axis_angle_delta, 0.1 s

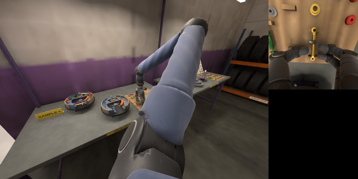R 210 -881 15, 0 0 -100, -70 72 0, 24, tips 0 -24 158, 15 23 160, -15 23 160. Base. Head -76 27. Camera 73 -98 577, 22 -86 -46, -97 -24 0

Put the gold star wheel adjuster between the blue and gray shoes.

position: 0.0 0.0 0.0; gripper: 1.4; thumb: 0.0 0.6 0.0; index: 0.0 -0.5 0.0; middle: 0.0 -0.5 0.0
base: 0.0 0.0 0.0
